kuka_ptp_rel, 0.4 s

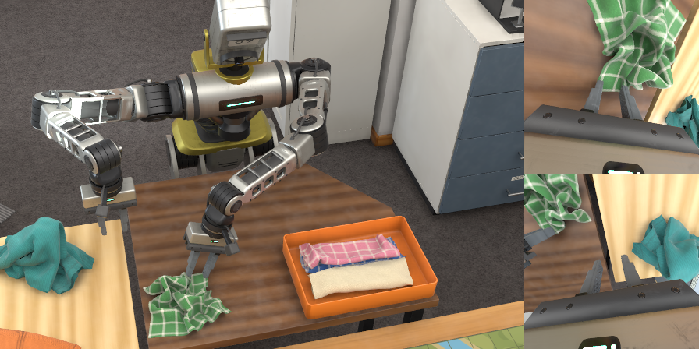R joints 135 61 -119 88 -70 101 -157, 435 -380 948, 0 0 -100, 1 -100 0, 35. L joints 98 -17 -99 46 -72 65 -121, 504 -207 822, 13 -37 -92, -5 -93 36, 31. Torso joints 234. Base. Camera 1632 -406 2164, -71 22 -67, 28 96 2

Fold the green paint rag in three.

R: PTP_REL {A1 -0.06, A2 -0.04, A3 -0.01, A4 -0.09, A5 0.01, A6 -0.02, A7 -0.06}
L: PTP_REL {A1 1.95, A2 4.05, A3 -1.61, A4 8.79, A5 -0.46, A6 2.10, A7 5.36}
L: GRIP(30.9)
